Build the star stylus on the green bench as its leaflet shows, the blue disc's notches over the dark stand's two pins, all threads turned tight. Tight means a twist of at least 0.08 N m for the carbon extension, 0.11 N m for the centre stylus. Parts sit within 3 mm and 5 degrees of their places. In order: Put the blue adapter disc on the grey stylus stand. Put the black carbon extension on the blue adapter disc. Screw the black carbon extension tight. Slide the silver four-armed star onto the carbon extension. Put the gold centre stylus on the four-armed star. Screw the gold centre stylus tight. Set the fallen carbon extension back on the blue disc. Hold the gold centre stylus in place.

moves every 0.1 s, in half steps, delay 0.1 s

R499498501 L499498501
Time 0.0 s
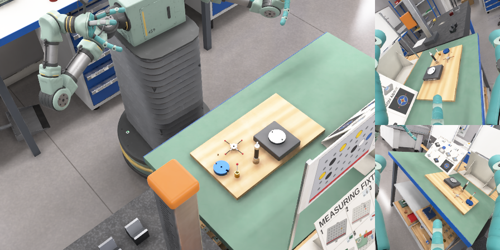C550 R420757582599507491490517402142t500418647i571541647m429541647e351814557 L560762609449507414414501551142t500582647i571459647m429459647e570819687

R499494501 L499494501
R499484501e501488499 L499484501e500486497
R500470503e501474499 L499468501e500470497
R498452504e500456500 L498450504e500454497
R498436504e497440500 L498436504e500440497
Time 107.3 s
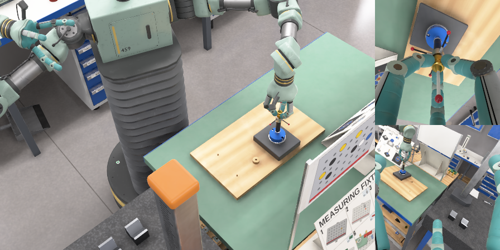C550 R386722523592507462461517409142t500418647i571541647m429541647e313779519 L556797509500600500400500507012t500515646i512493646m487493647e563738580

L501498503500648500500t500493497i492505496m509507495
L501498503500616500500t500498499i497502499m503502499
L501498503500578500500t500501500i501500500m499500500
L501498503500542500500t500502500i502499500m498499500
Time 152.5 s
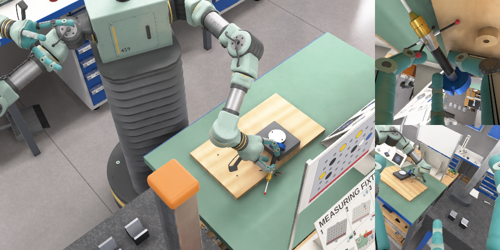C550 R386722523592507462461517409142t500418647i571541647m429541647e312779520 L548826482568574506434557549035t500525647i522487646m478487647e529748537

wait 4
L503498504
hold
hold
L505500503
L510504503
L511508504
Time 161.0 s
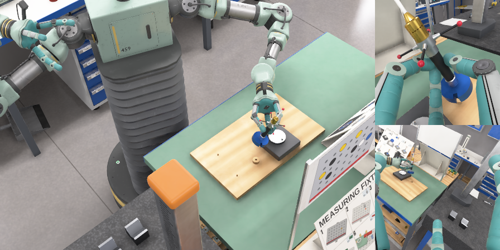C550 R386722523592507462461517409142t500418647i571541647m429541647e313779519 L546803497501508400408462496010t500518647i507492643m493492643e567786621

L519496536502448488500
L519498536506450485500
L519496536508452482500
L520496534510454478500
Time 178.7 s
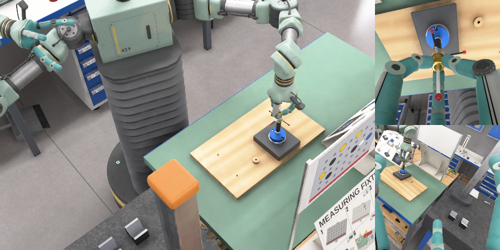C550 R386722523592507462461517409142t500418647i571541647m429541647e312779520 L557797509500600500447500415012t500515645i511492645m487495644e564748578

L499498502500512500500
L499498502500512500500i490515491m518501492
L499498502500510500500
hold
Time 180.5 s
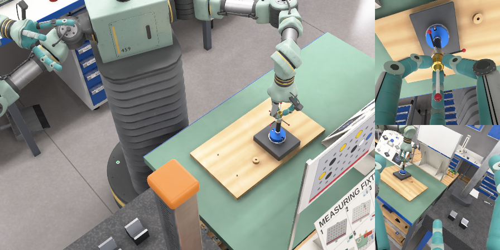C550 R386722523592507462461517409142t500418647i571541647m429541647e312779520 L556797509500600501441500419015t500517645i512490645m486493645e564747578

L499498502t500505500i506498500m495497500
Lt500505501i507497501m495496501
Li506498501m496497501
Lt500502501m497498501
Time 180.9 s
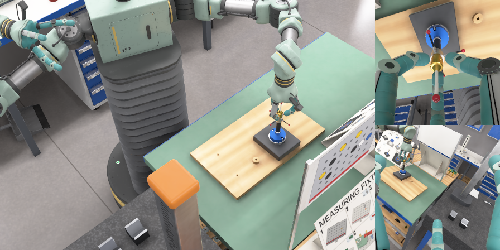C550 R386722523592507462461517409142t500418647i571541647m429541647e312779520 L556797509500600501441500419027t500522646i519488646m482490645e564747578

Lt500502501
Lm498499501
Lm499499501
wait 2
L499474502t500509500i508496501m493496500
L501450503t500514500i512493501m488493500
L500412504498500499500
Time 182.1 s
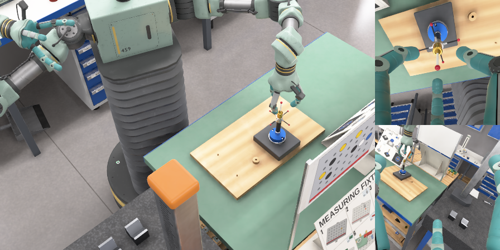C550 R386722523592507462461517409142t500418647i571541647m429541647e312779520 L557784510501600499442500418059t500538647i532481647m467481647e563739579

L553470594479458484500
L556486600478456483500
L556492600476456482500
L554494596476458482500
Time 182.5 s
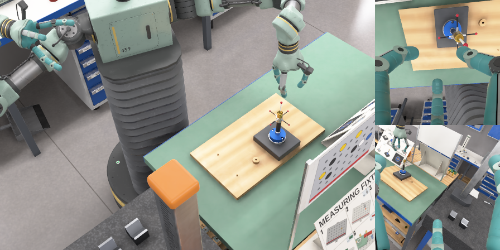C550 R386722524592507462461517409142t500418647i571541647m429541647e312779520 L564777522509599490458495409060t500538647i533481647m467481647e568739594

L550494592478460483500
L543494579481464485500
L533496564485472489500
L522498542490482492500
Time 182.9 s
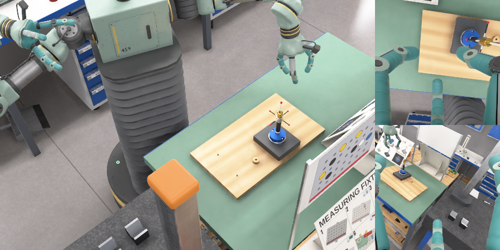C550 R386722524592507462461517409142t500418647i571541647m429541647e312779519 L572776535521596481477486404060t500538647i533481647m467481647e571744611

hold
hold
hold
hold
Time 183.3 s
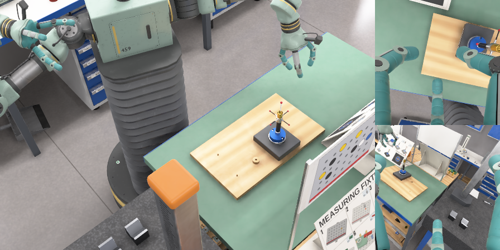C550 R386722523592507462461517409142t500418647i571541647m429541647e312779520 L575776540526594479485483403060t500538647i533481647m467481647e571746617

hold
hold
hold
hold
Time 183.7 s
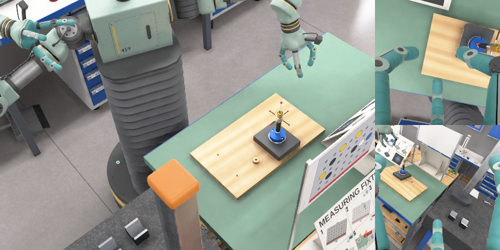C550 R386722523592507462461517409142t500418647i571541647m429541647e312779519 L575776540526594479485483403060t500538647i533481647m467481647e571746617

hold
hold
hold
hold
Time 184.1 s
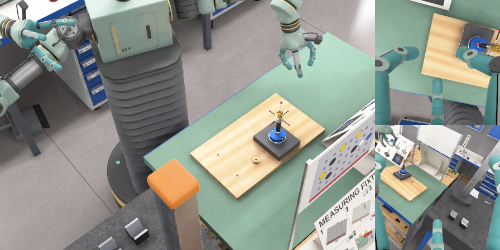C550 R386722524592507462461517409142t500418647i571541647m429541647e312779519 L575776540526594479485483403060t500538647i533481647m467481647e571746617

done
